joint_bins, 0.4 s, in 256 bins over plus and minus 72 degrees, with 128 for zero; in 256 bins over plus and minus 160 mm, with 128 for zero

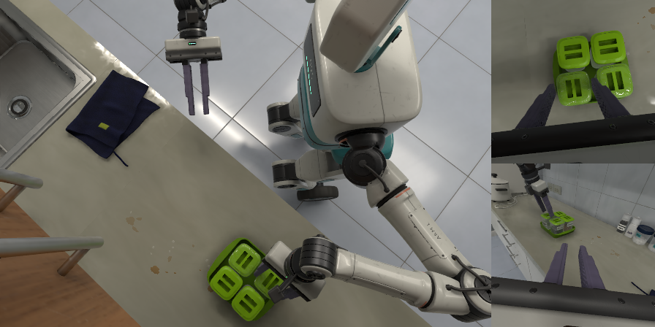R joints 58 28 -38 110 -80 64 -22, 423 66 197, 0 95 -32, 100 -1 -2, 23. L joints 65 122 -47 137 -87 85 66, 274 493 99, 28 28 -92, 71 -71 0, 72. Torso joints 254. Camera 332 368 970, -2 -20 -98, -100 7 0

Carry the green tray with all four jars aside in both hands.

131 112 109 132 95 117 179 46 132 126 143 115 142 143 118 64 127
